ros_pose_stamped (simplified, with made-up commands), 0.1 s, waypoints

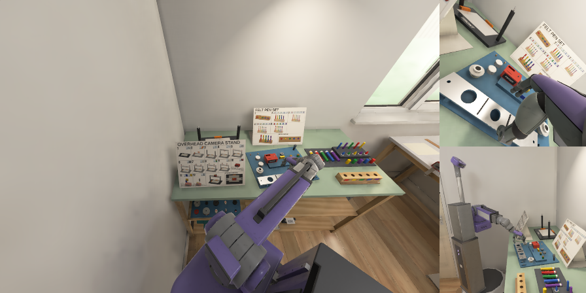R 72 -591 929, 0 0 -100, 78 -63 0, 73, tips 15 4 122, 24 91 122, 7 91 123, -8 31 78, -19 32 71. Base. Head -49 44. Camera 8 107 1667, 48 -54 -69, -75 -66 0
pose: {position: {x: 0.0721, y: -0.5912, z: 0.9289}, orientation: {x: 0.903, y: 0.430, z: 0.001, w: 0.001}}
gripper: {position: 0.0725}
thumb: {thumb_x: 0.0149, thumb_y: 0.0037, thumb_z: 0.1219}
index: {index_x: 0.0241, index_y: 0.0911, index_z: 0.1224}
middle: {middle_x: 0.0066, middle_y: 0.0914, middle_z: 0.1231}
ring: {ring_x: -0.0084, ring_y: 0.0308, ring_z: 0.0776}
little: {little_x: -0.0188, little_y: 0.0321, little_z: 0.0706}
base: {forward: 0.0000, left: 0.0000, turn_left: 0.000}
head: {pan: -0.847, tilt: 0.759}

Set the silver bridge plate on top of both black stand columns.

pose: {position: {x: 0.0719, y: -0.5919, z: 0.9101}, orientation: {x: 0.902, y: 0.433, z: -0.001, w: 0.001}}
gripper: {position: 0.0723}
thumb: {thumb_x: 0.0150, thumb_y: 0.0043, thumb_z: 0.1218}
index: {index_x: 0.0240, index_y: 0.0909, index_z: 0.1223}
middle: {middle_x: 0.0065, middle_y: 0.0913, middle_z: 0.1226}
ring: {ring_x: -0.0085, ring_y: 0.0308, ring_z: 0.0776}
little: {little_x: -0.0183, little_y: 0.0322, little_z: 0.0708}
base: {forward: 0.0003, left: 0.0005, turn_left: 0.000}
